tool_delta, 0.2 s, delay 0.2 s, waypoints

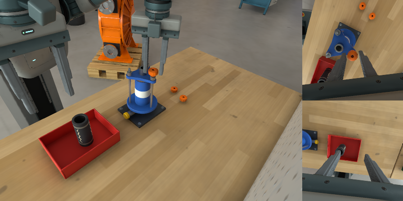R -204 276 310, 0 100 0, -70 0 -71, 74. L 24 324 518, 0 100 0, 98 0 -18, 39. Camera 541, 3 66 75, 100 -5 0

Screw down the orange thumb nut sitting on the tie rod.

R500500500500500499500 L499500501500500426500
